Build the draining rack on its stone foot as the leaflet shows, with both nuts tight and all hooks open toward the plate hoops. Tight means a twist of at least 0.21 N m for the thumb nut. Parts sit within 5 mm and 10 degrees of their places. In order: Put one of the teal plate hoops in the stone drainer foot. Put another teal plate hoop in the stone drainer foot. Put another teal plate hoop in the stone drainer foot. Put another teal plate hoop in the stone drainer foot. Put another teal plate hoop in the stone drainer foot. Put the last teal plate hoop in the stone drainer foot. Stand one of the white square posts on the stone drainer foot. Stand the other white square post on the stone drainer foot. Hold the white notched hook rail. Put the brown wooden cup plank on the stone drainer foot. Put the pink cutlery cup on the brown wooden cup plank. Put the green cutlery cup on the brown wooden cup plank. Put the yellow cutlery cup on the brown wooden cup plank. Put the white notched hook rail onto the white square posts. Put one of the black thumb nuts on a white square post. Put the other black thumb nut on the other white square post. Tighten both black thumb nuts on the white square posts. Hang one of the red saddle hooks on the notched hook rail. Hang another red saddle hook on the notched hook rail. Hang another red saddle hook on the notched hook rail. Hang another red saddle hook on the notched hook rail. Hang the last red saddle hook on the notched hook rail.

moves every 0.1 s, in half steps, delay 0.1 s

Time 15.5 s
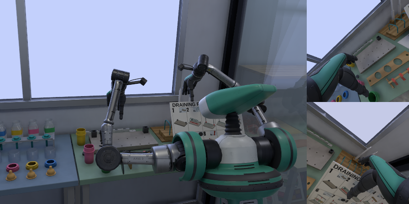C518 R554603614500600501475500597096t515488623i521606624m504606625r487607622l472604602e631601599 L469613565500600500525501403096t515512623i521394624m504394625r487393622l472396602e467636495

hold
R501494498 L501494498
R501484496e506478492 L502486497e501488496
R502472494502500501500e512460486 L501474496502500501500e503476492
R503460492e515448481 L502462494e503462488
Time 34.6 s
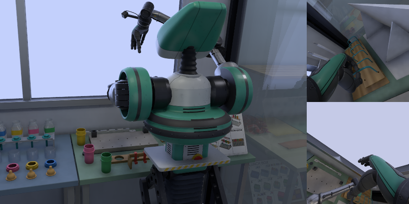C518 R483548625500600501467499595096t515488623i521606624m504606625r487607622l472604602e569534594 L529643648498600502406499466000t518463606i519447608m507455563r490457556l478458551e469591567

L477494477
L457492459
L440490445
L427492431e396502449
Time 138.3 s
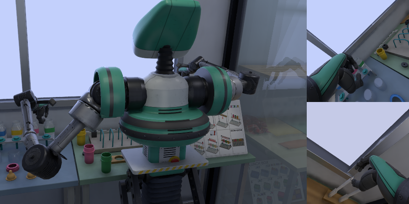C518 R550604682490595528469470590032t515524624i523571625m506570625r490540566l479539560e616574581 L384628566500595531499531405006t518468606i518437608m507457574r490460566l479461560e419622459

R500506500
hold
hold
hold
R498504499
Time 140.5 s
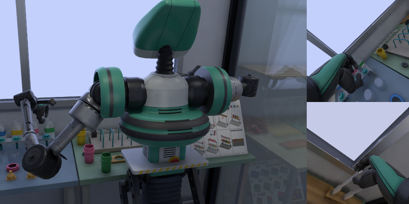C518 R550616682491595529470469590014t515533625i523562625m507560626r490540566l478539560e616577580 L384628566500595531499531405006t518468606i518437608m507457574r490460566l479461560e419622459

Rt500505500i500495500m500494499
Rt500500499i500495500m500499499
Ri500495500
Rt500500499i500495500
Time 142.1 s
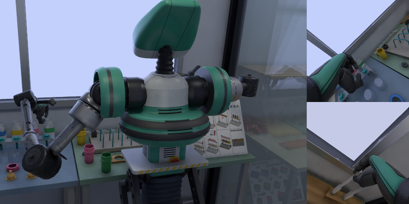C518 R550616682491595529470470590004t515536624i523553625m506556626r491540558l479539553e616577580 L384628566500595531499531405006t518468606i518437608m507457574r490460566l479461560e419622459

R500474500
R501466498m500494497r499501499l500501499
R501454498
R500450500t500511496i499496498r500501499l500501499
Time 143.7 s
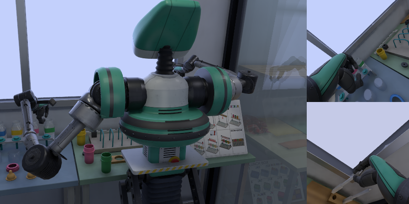C518 R537601675491595528470470590003t515536624i523553625m506556625r490543556l478541551e612573584 L384628566500595531499531405006t518468606i518437608m507457574r490460566l479461560e419622459

R396492449498498499500
R394492449e449494534
R394490449e441490536
R396490449499500498500e437492535
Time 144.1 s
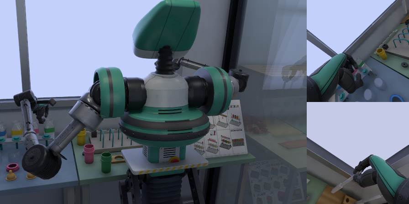C518 R515600664491596527469471591003t515536624i523553625m506556625r490543556l478541551e601573591 L384628566500595531499531405006t518468606i518437608m507457574r490460566l479461560e419622459

R396492447e431494533
R396490449e423494531
R396488449e416492527
R396492449498498499500e413490522
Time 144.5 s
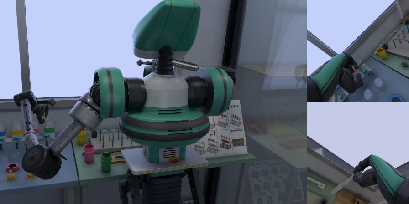C518 R496598654492596527469472591003t515536624i523553625m506556625r490543556l478541551e589572596 L384628566500595531499531405006t518468606i518437608m507457574r490460566l479461560e419623460

R396492449e408488517
R396492449e404490511
R394490449498500499500e401488505
R396490447
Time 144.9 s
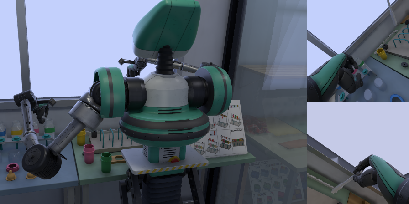C518 R471596642492596526468473591003t515536624i523553625m506556625r490543556l478541551e564569600 L384628566500595531499531405006t518468606i518437608m507457574r490460566l479461560e419623459

R396490447
R396490449500498500500
R398490450e398486472
R401492451501498498500e400482465
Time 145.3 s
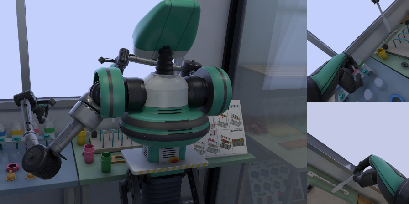C518 R451595632493597524467475591003t515536624i523553625m506556625r490543556l478541551e548568597 L384628566500595531499531405006t518468606i518437608m507457574r490460566l479461560e419623459

R414500456e415476463
R433510465500500500500e437480466
R460516481
R482524491
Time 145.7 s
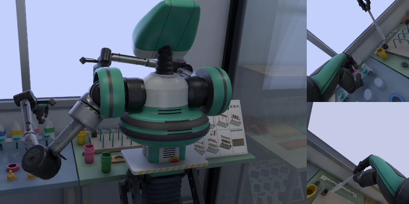C518 R433595622494597524467475591003t515536624i523553625m506556625r490543556l478541551e530563589 L383628565500595531499531405006t518468606i518437608m507457574r490460566l479461560e419623459

R494520498
R498514499
R500506500
hold
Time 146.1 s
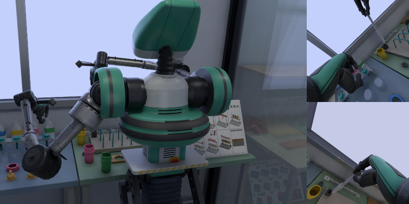C518 R430600621494597524467475591003t515536624i523553625m506556625r490543556l478541551e527565588 L384628566500595531499531405006t518468606i518437608m507457574r490460566l479461560e419623460

hold
hold
hold
hold
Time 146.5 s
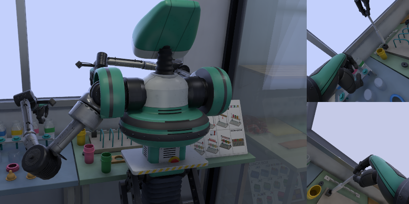C518 R430600621494597524467475591003t515536624i523553625m506556625r490543556l478541551e527565588 L384628566500595531499531405006t518468606i518437608m507457574r490460566l479461560e419623460

R502498499
hold
hold
Rt499513496
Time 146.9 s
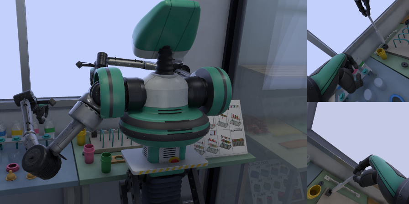C518 R430600621494597524467475591003t515536624i523553625m506556625r490543556l478541551e527565588 L384628566500595531499531405006t518468606i518437608m507457574r490460566l479461560e419623459

hold
hold
hold
hold
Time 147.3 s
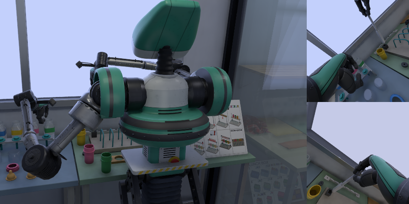C518 R430600621494597524467475591003t514537624i523553625m506556625r490543556l478541551e527565588 L384628566500595531499531405006t518468606i518437608m507457574r490460566l479461560e419623459

hold
hold
R499502502496500501500
R497504503493502504500
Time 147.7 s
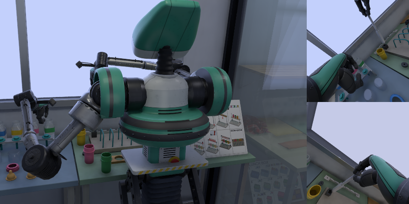C518 R430600621494597524467475591003t514537624i523553625m506556625r490543556l478541551e527565588 L384628566500595531499531405006t518468606i518437608m507457574r490460566l479461560e419623459

R497506503493502504500
R498506501495502503500
hold
hold
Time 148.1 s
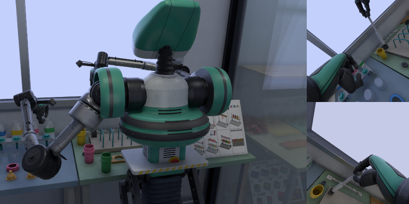C518 R430601622492598519469479593003t514537624i523552625m506556625r490543556l478541551e527567588 L384628566500595531499531405006t518468606i518437608m507457574r490460566l479461560e419623459

hold
R502498501
hold
hold
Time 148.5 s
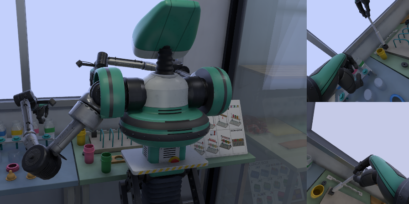C518 R430601622492598519469479593003t514537624i523552625m506556625r490543556l478541551e527567588 L384628566500595531499531405006t518468606i518437608m507457574r490460566l479461560e419623459

hold
hold
R499502496
R500506494
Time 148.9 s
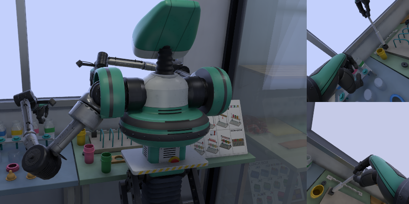C518 R430601622492598519469479593003t514537624i523552625m506556625r490543556l478541551e527567588 L384628566500595531499531405006t518468606i518437608m507457574r490460566l479461560e419623460

R501508496
R502508501
R502510501
R502510501
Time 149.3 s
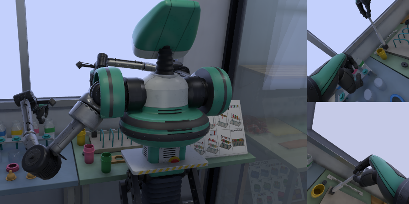C518 R430603621492598519469479593003t514537624i523552625m506556625r490543556l478541551e527568588 L384628566500595531499531405006t518468606i518437608m507457574r490460566l479461560e419623459

R500508500
R501510498t501513495i499497499
R499510498498500499500
hold
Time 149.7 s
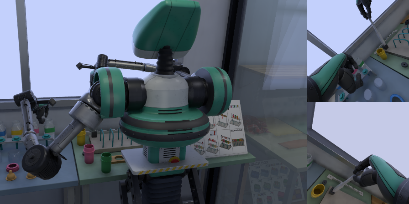C518 R430604621491598520469479593002t514538624i523553625m506557625r490543556l478541551e527568588 L384628565500595531499531405006t518468606i518437608m507457574r490460566l479461560e419623459

R499508502
hold
hold
R500504500t501510496i499495498m500491496
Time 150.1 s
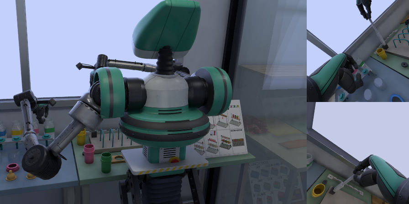C518 R430604621491598519469479593002t515538624i523553625m506557625r490543556l478541551e527568588 L384628565500595531499531405006t518468606i518437608m507457574r490460566l479461560e419623459

R500500500
R500492500
R500486500
R500484500
R500486500
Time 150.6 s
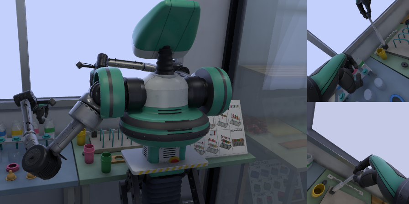C518 R430602621492598519469480593002t515537624i523552625m506556625r490543556l478541551e527567588 L384628566500595531499531405006t518468606i518437608m507457574r490460566l479461560e419623460

hold
hold
hold
hold
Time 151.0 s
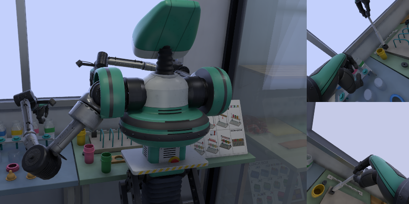C518 R430601621492598519469480593002t515537624i523552625m506556625r490543556l478541551e527567588 L384628566500595531499531405006t518468606i518437608m507457574r490460566l479461560e419623460

hold
hold
hold
hold
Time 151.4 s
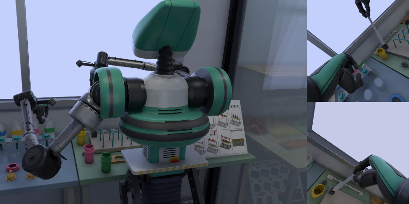C518 R430601621492598519469480593002t515537624i523552625m506556625r490543556l478541551e527567588 L384628566500595531499531405006t518468606i518437608m507457574r490460566l479461560e419623460

R501502496
R500506494
R501508496
R501510498
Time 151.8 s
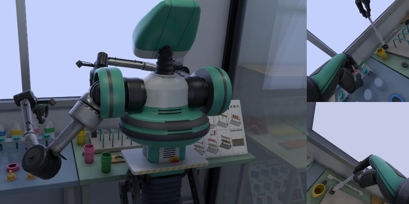C518 R430602620492598519469480593002t515537624i523552625m506556625r490543556l478541551e527568588 L384628566500595531499531405006t518468606i518437608m507457574r490460566l479461560e419623460

R501510502
R501510502e504498501
R502508501
R501508498
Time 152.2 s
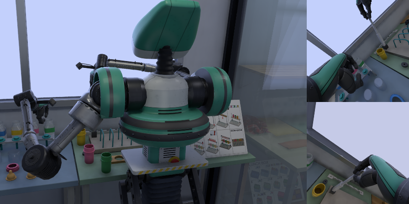C518 R430604621492598519469479593002t515537623i523552625m506556625r490543556l478541551e528567588 L384628566500595531499531405006t518468606i518437608m507457574r490460566l479461560e419623459

R499508498
hold
hold
hold
R500504500
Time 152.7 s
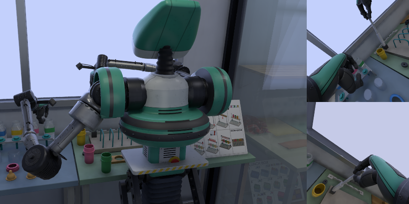C518 R430604621491598519469479593002t515537623i523552625m506556625r490543556l478541551e527568588 L384628565500595531499531405006t518468606i518437608m507457574r490460566l479461560e419623459

R500500500
R500492500
R498484499
R498482499
R501488498
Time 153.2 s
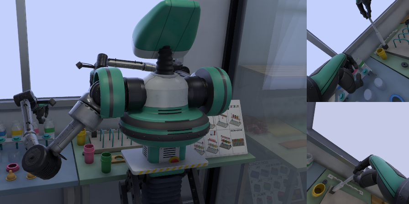C518 R430602621492598519469480593002t515537623i523552625m506556625r490543556l478541551e527567588 L384628566500595531499531405006t518468606i518437608m507457574r490460566l479461560e419623460

R502494501
hold
hold
R500498500
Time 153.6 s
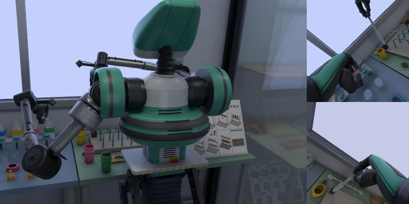C518 R430601621492598519469480593002t515537623i523552625m506556625r490543556l478541551e527566588 L384628566500595531499531405006t518468606i518437608m507457574r490460566l479461560e419623459

hold
hold
hold
hold
